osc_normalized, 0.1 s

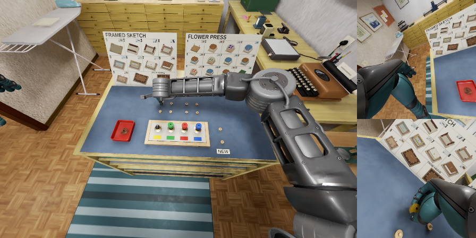R 683 -122 897, 0 0 -100, 97 -24 0, 19, tips 15 29 124, 24 62 125, 6 64 125, -10 40 64. L 560 272 1213, 0 0 -100, -100 0 0, 96, tips 15 12 123, 21 -106 124, 4 -106 125, -13 -107 122. Base. Head -24 58. Camera 223 -28 1431, 49 -22 -85, -41 -91 0

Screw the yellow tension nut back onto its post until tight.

[-0.001, 0.000, 0.018, 0.000, 0.000, 0.000, 0.92, 0.001, 0.006, -0.008, -0.002, -0.012, -0.003, -0.001, -0.007, -0.001, 0.000, 0.000, -0.008, 0.000, 0.000, 0.000, 0.000, 0.000, 0.000, -1.00, 0.000, 0.000, 0.000, 0.000, 0.000, 0.000, 0.000, 0.000, 0.000, 0.000, 0.000, 0.000, 0.000, 0.000, 0.000, 0.000, 0.000]
